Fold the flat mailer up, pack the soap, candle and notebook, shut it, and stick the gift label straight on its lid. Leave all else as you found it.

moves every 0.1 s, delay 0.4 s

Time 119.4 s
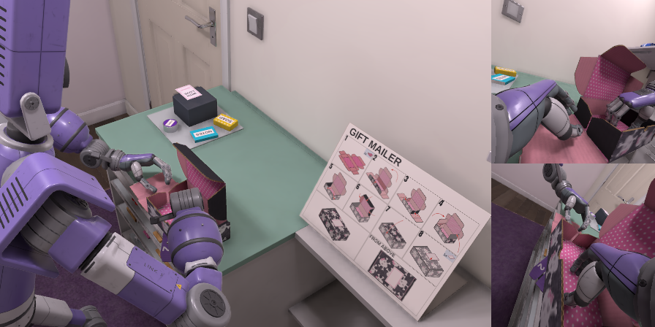C539 R461749483507600502481499598046t515517624i521577625m504577626r487578622e479704386 L435744521561549438421540453029t515475624i520431625m504431625r488431621e335681550

L480506490515504488500
L480506491515504488500
L479507490515504488500
L479506490515504488500
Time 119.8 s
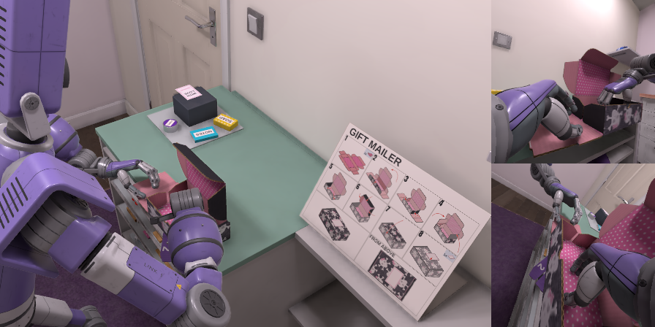C539 R461749483506600502481499598046t515517624i521577625m504577626r487578622e479704386 L427746517567551446427560467029t515475624i520431625m504431625r488431621e332682548

Rt501496501 L480506490515504488500
L479506491516504488500
L480506491515503488500
L482507491515503488500
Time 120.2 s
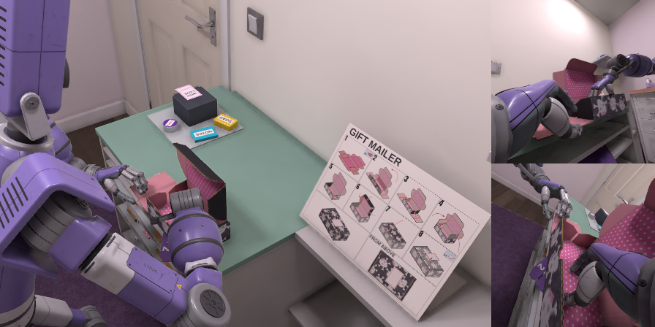C539 R461749483506600502481499598046t515517624i521577625m504577626r487578622e479704386 L419748514573550453438577485028t515474624i520431625m504431625r488431621e331684547

Ri500501501 L486510491514503487500
L494515492512502486500
L508524494508499483500
L518530495505498482500e530550482
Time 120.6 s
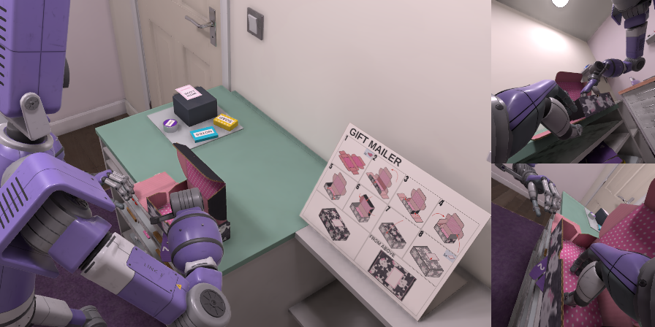C539 R461749483507600502481499598046t515517624i521578625m504577626r487578622e479704386 L410750510579547461452587506028t515474624i520431625m504431625r488431621e330687545

Rt501495500 L523532495504497481500e537553475
L528527499503498484500
Ri500501500 L537519505502498491500
L536511509501499497500
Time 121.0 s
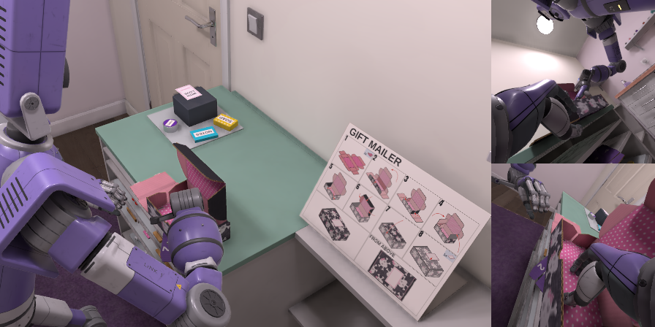C539 R461749483507600502481499598046t515517624i521577626m504577626r487578622e479704386 L410757507588533467472594520028t515474624i520431625m504431625r488431621e337701540

Rt501496501 L523505507
hold
Lr500500501
hold
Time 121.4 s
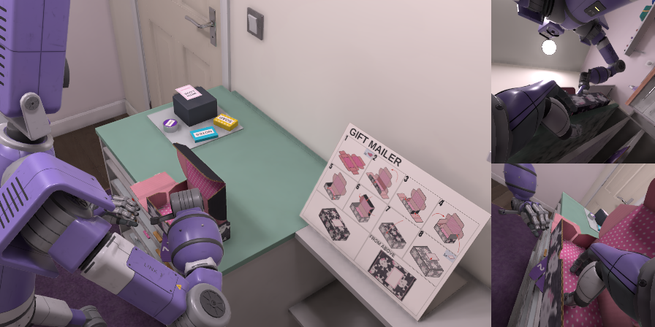C539 R461749483506600503481498598046t515516624i521577626m504577626r487578622e479704386 L422765508594517470490597523028t515474624i520431625m504431625r488431621e351715532

hold
hold
L501501500
hold
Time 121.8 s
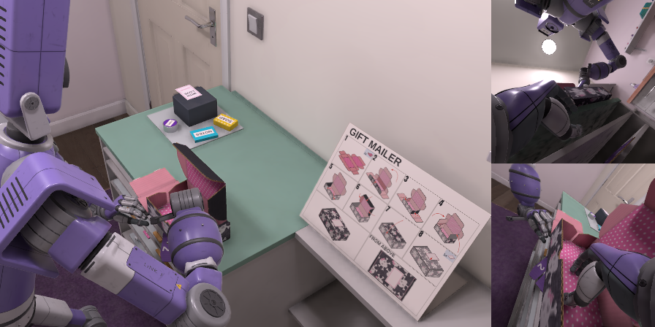C539 R461749483507600502481499598046t515517624i521577625m504577626r487578622e479704386 L426766509594517470490597523028t515474624i520431625m504431625r488431622e352715532

Lr499499500
L500501500
hold
L501499500t500503500i501498500m500498500r500497499
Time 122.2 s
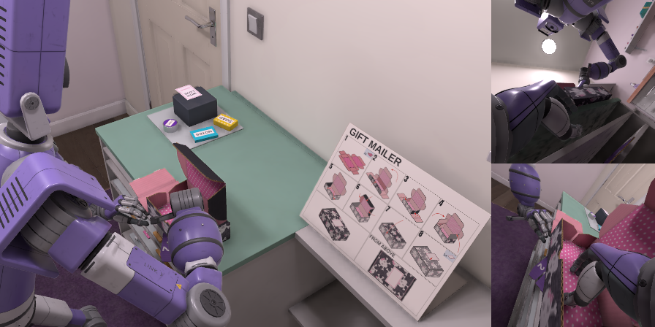C539 R461749483507600502481499598046t515517624i521577625m504577626r487578622e479704386 L426766509594517470490597523028t515474624i520431625m504431625r488431622e352715532

L501490502504503502500t500509500i501492500m500492500r500490499
L500480505509507503500t500511500i500490500m500490500r500488499
L499474509513510504500i500492500r501488500
L499473511514510504500r500490500
L504477511510510507500m499494501r500498500
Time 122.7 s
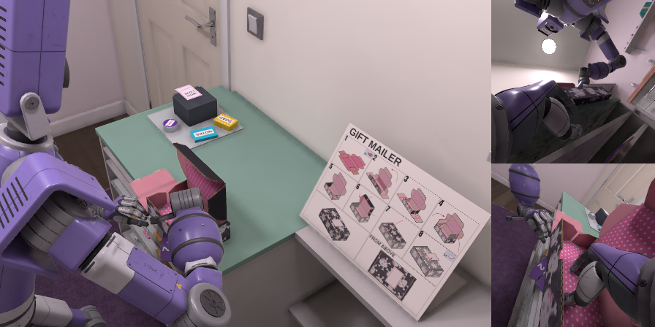C539 R461749483507600502481499598046t515517624i521577625m504577626r487578622e479704386 L426766508594517470490597523031t515476624i521430626m504430625r487430621e351714533

L509482509506510510500m499493501r500502500
L512480505502509513500m499493501
L510475501499507514500r500503500
L509470499497507514500m500495500
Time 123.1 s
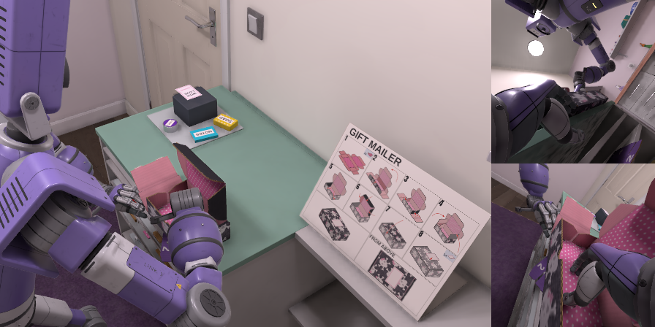C539 R461749483507600502481499598046t515517624i521577625m504577626r487578622e479704386 L425757512588529462488590541047t515485624i521421626m505425625r487416621e346700544

L510468499496508513500e499471513
L513468500496510512500e504477511
L516470500495512511500i500497500m500501500e511483509
Rt501496501 L518478499495513511500m500503500
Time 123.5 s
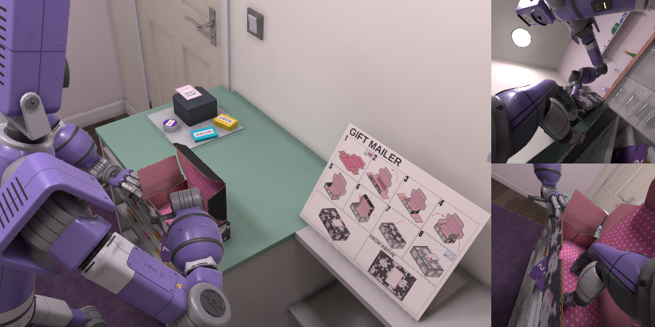C539 R461749483507600502481499598046t515517624i521577625m504577626r487578622e479704386 L428748513577544453477586545050t515486624i521422625m504420626r487420621e344689550

L521484498496513510500i500496500
L526492499500507507500m500502500
L531498501506498504500m500501500
Rt501496500 L528501501511492502500i500497500
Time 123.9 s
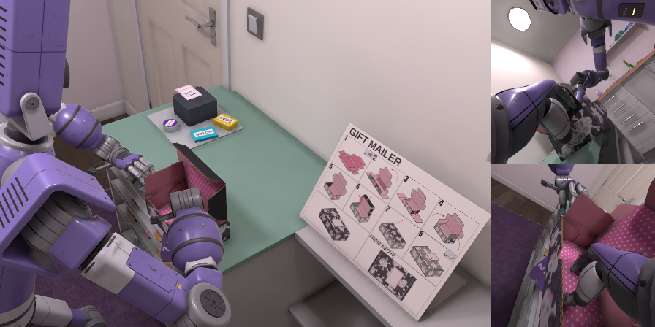C539 R461749483507600502481499598046t515517624i521577625m504577626r487578622e479704386 L432736512561553440470585544051t515486624i521423625m504418625r487420621e347681554

L522502500514491501500
L515503500516490500500
L512503500516490500500
L509503499517490500500
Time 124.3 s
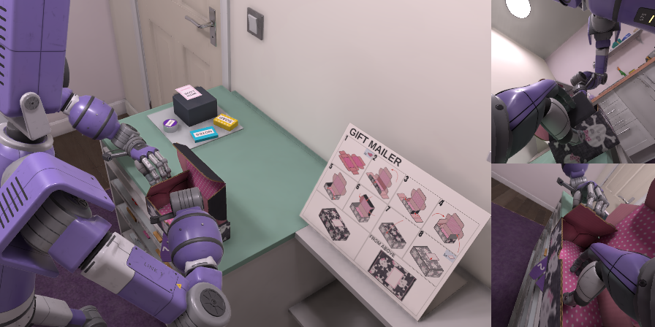C539 R461749483507600502481500598046t515517625i521577625m504577626r487578622e479704386 L442733512552560439465580548051t515486624i521420625m504420625r487420621e354680555

L508503498518491501500i499502501
L507503497518492501500
L506503497518493501500i499503500
Rt501497501i500501501 L505504497518494500500i500503500
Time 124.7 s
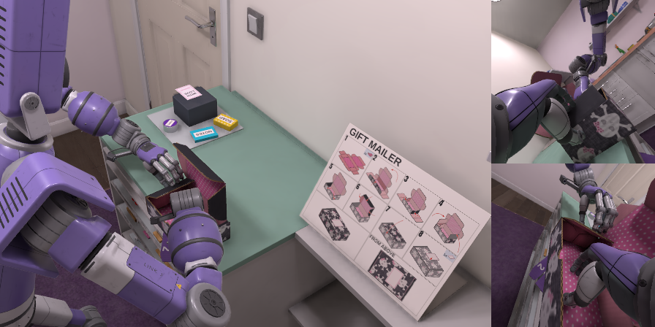C539 R461749483507600502481499598046t515516624i521577625m504577626r487578622e479704386 L448734513558571460458569559052t515486624i521418625m504420625r487420621e351677555

L506504497518494500500
L506505497518494500500i500502500
L505506497519495500500i500502500
L505506498519496500500
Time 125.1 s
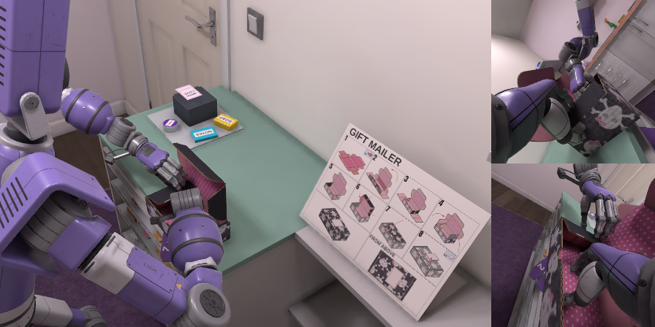C539 R461749483507600502481499598046t515516624i521577625m504577626r487578622e479704386 L451735512561578486450552570051t515486624i520419626m504420625r487420621e349675556

L505505498519496500500
L504506498519497500500
L503508497519497500500
L503509498519498501500i501501499
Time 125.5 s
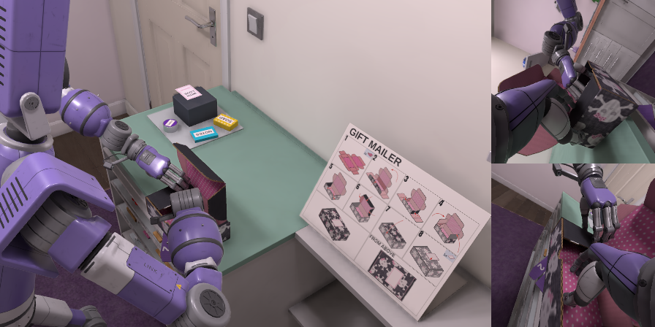C539 R461749483507600502481499598046t515517624i521577626m504577626r487578622e479704386 L452737512561578511445533577050t515486624i520421626m504420625r487420621e352674557

L503508498518499501500
L503506499512499500500i501500500
L501503500505499500500
Ri500501500
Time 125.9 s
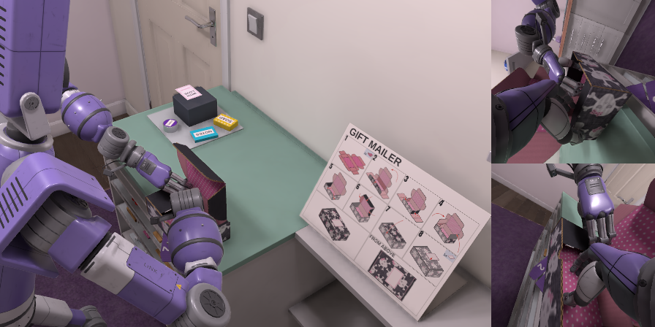C539 R461749483507600502481499598046t515517624i521577626m504577626r487578622e479704386 L454739511561572534442512580050t515486624i520422626m504420625r487420621e359675557

Li501500500
L501502500t500498500m500502500r500502500
Ri500501500 L502505501t500495500m500505500r500505500
L502509503
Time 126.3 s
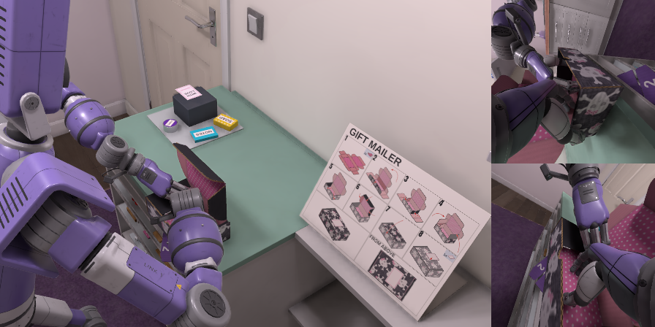C539 R461749483507600502481499598046t515517624i521577626m504577626r487578622e479704386 L454740511560566544440500580051t515486624i521421625m504420625r487420621e362676557

L501510503t500501500m500505500r500505500
L500510503t500501500m500505500r500504500
Rt501496500 L500509503m500505500r500504500
L499508504i499500500m500505500r500504500
